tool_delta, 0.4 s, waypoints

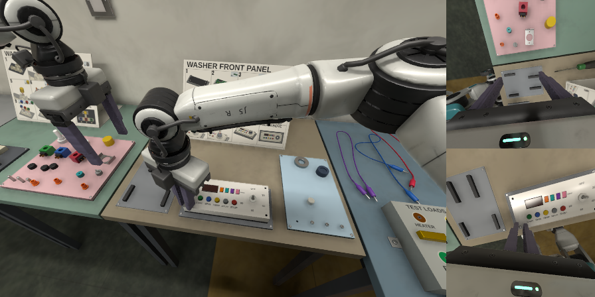R -92 402 216, 0 100 0, 86 0 -51, 13. L -289 304 323, 0 100 0, 14 0 99, 101. Base. Camera 452, 0 70 71, 100 0 0

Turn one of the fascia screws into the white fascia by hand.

R500500500499500402500 L500499499500500499500 B500500500
